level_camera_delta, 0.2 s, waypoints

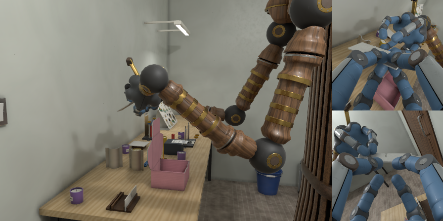R -120 121 1098, -27 1 -96, -23 97 8, 29, tips 0 -25 179, 24 0 179, 0 24 179, -24 0 179. L -103 95 1003, -24 28 93, 23 -91 33, 5, tips 0 12 178, 12 0 178, -1 -12 178, -13 0 178. Base. Camera 514, 0 14 99, 100 0 0

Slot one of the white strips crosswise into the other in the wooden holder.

R500500499500500500500t500501500i501500500m500501500r500500500 L500501499499501501495t500491495i486499492m503512493r513504492 B500500500
